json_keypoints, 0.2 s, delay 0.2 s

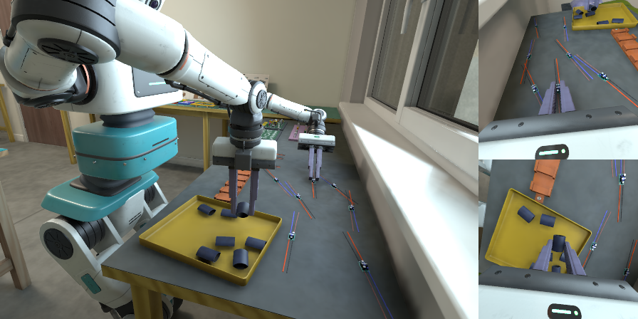R 411 -99 66, -2 10 -99, 99 17 0, 30. L 567 258 25, 5 -77 -64, -100 -7 0, 11. Base. Camera 545 -613 378, -26 90 -34, 96 29 3
{"right": {"points": [413.0, -111.5, 185.2, 385.9, -103.7, 65.9, 435.4, -95.0, 65.8]}, "left": {"points": [560.4, 350.2, 101.3, 551.6, 257.2, 24.5, 582.2, 259.3, 24.5]}, "base": [0.0, 0.0, 0.000]}

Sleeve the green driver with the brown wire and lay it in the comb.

{"right": {"points": [412.9, -111.5, 185.2, 387.2, -103.4, 65.9, 433.8, -95.3, 65.8]}, "left": {"points": [553.7, 343.0, 155.9, 546.6, 250.5, 78.5, 574.4, 252.5, 78.6]}, "base": [0.0, -0.1, 0.000]}
